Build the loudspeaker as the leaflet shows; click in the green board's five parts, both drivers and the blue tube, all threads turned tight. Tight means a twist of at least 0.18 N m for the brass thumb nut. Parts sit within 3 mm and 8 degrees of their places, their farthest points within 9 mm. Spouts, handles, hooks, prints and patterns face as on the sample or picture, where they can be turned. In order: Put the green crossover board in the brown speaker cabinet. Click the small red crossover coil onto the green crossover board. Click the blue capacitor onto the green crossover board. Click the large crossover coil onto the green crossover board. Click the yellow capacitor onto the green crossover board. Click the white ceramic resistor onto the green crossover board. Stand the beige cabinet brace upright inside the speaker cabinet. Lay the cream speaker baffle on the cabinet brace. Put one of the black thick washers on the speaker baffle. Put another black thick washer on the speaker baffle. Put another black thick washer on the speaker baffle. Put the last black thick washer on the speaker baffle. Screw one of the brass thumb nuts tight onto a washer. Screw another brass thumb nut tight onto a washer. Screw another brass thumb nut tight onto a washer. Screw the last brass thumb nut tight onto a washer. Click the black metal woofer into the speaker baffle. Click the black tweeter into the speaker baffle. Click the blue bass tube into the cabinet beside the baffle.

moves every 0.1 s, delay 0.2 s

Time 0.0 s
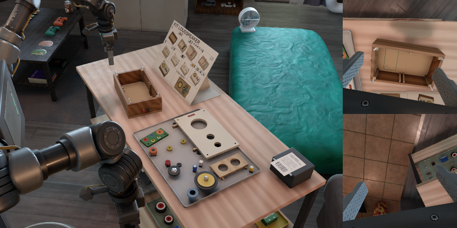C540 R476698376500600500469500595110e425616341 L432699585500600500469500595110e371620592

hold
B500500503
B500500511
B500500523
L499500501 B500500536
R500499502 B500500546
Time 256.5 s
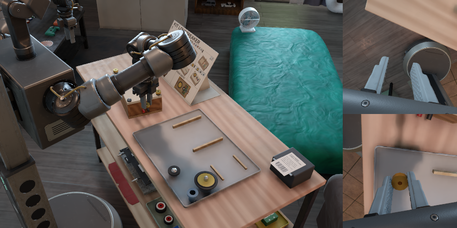C540 R474734546500600500557500582024e506640498 L374712646500600500565500424036e314633646

R476500528500454500500e482496532
R476500529500454501500e481497531
R476500529500454501500e479497531
R477500529501454500500
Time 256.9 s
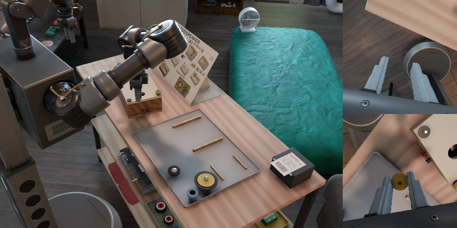C540 R464733558500600500498500600024e499637512 L374712646500600500565500424036e314633646

R478500527501456500500
R481500522501464500500
R487499516500474500500
R493500508500486500500
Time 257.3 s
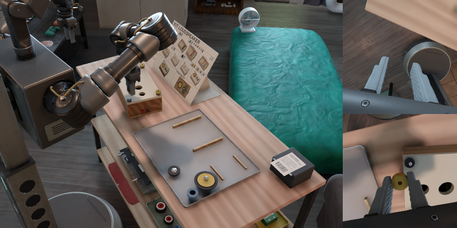C540 R455733568500600500442500581024e490636523 L374712646500600500565500424036e314633646

hold
hold
hold
hold
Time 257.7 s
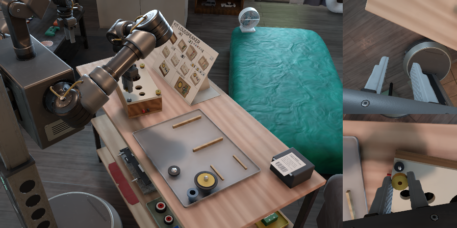C540 R452733571500600500428500570024e486636527 L374712646500600500565500424036e314633646

R500511500
R500521500
R501527500
R501524500
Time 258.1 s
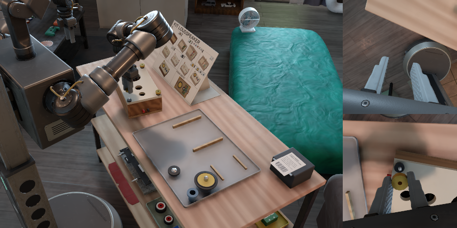C540 R452734571500600500429500570024e487637528 L374712646500600500565500424036e314633646

R500518500
R500513499
R500507499
hold
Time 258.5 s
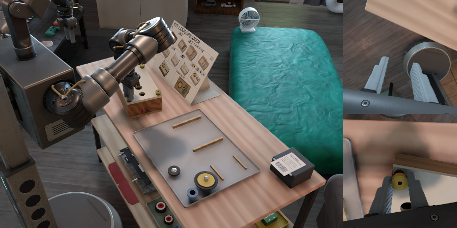C540 R452744572500600500429500570024e488644531 L374712646500600500565500424036e314633646

hold
R500502500500523500500
R500502500500546500500e503506500
R500502500500561500500
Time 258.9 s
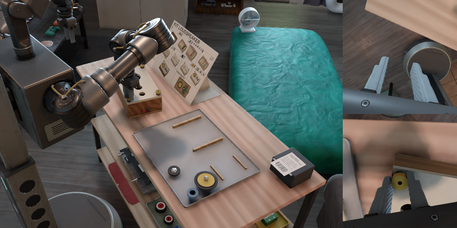C540 R452745571500600500429500570024e488645531 L374712646500600500565500424036e314633646

R500501500500563500500
R500501500500563500500
R500501500500563500500
R500501500500563500500
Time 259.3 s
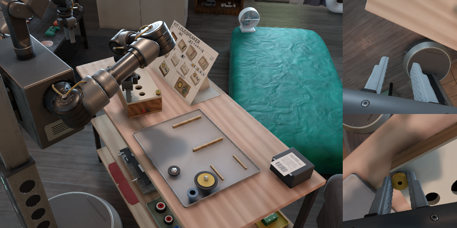C540 R452745571500600500500500600024e489647531 L374712646500600500565500424036e314633646

R501501500500563500500e503508500
R501501500500563500500
R501501500500563500500e500500500
R501501500500564500500e499498500
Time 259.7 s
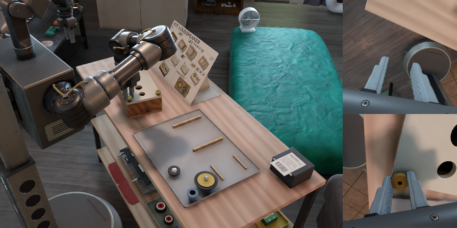C540 R452745572500600500574500568024e491651531 L374712646500600500565500424036e314633646

R501501500500564500500
R501501500500563500500
R501501500500563500500e501501500
R501501500500563500500e499495500
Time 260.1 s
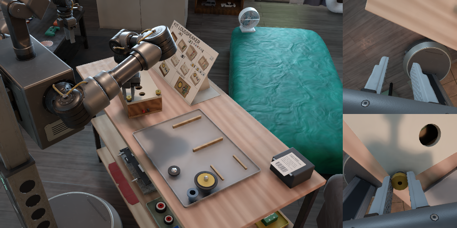C540 R452745572500600500600500490024e491652531 L374712646500600500565500424036e314634646

R501501500500563500500
R501501500500563500500
R501501499500563500500e500498499
R501501499500563500500e498495500
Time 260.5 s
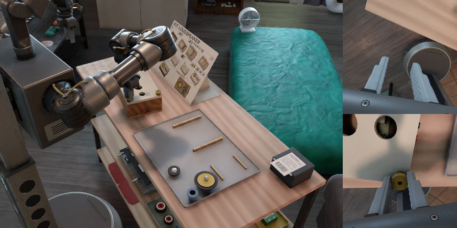C540 R453745572500600500560500420024e491652531 L374712646500600500565500424036e314633646

R501501499500563500500
R501501499500564500500
R501501499500563500500e499498500
R500501499500564500500e497494501
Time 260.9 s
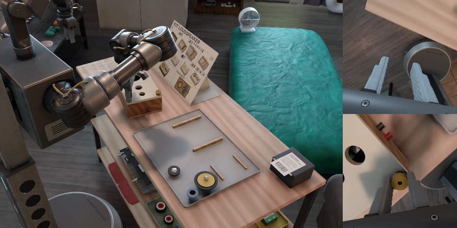C540 R453745571500600500491500400024e491652531 L374712646500600500565500424036e314633646

R500501499500563500500
R500501499500562500500e501504500
R500501499500562500500e498497501
R500501499500562500500
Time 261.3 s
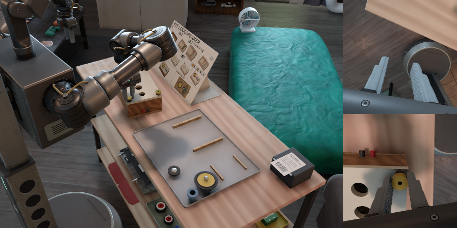C540 R453745571500600500414500449024e492652530 L374712646500600500565500424036e314633646

R500501499500558500510
R500501499500539500500e501504500
hold
R500501499500504500500
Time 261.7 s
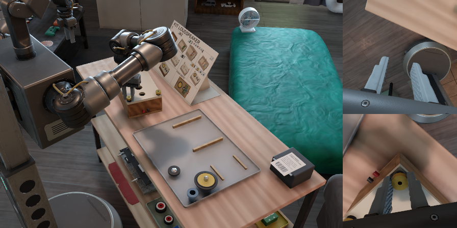C540 R452745571500600501403500524024e492653531 L374712646500600500565500424036e314633646

R500499500500497500500
R500499501500477500500
R501498501500455500500
R500499500500442500500e496490500
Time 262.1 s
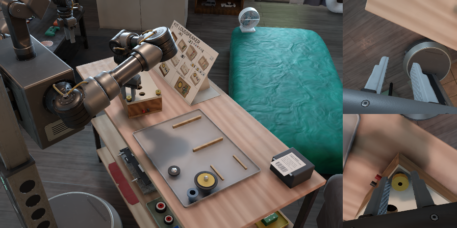C540 R452745571500600501404500528034e492653531 L374712646500600500565500424036e314633646

R500499500500439500500
R500500500500438500500
R500500500500438500500e495490501
R500500500500438499500
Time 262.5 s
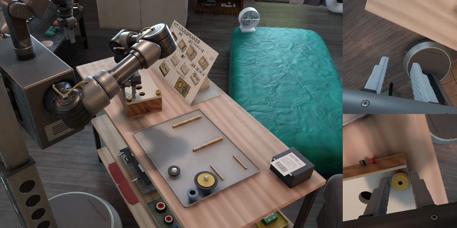C540 R453745571500600501411500454034e490649531 L374712646500600500565500424036e314634646

R500499500500438499500
R500500499500438500500
R500500499500438500500e495490500
R500500500500438500500
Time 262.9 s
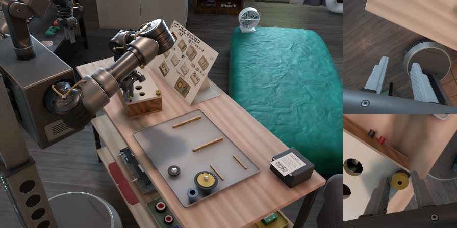C540 R452745572500600500465500406034e488646531 L374712646500600500565500424036e314633646

R500499500500437500500
R500499500500438500500e494490501
R500500500500437500500
R500500500500438500500
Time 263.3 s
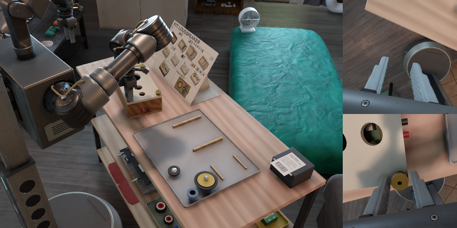C540 R453745572500600500554500416034e486643531 L374712646500600500565500424036e314633646

R500500500500438500500e493490501
R500500500500438500500
R500500499500438500500
R500500500500438500500e492490501
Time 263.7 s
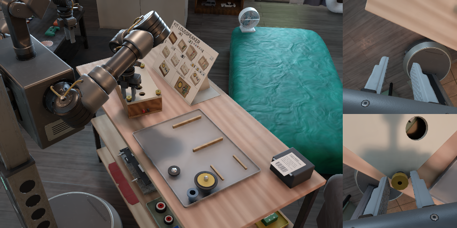C540 R453745572500600500599500484034e484639532 L374712646500600500565500424036e314633646

R500500500500438500500
R501500500501437500500
R500500499500437500500
R500500500500438500500e491490502
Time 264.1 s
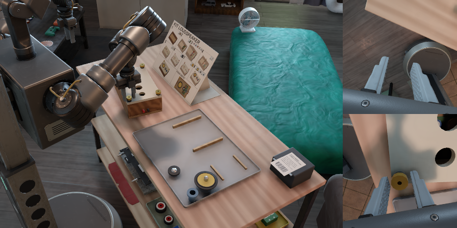C540 R453745572500600500578500562034e480635532 L374712646500600500565500424036e314633646

R500499500500438500500e495494501
R500499500500438500500e500499499
R500500499500440500500
R500500500500449500500
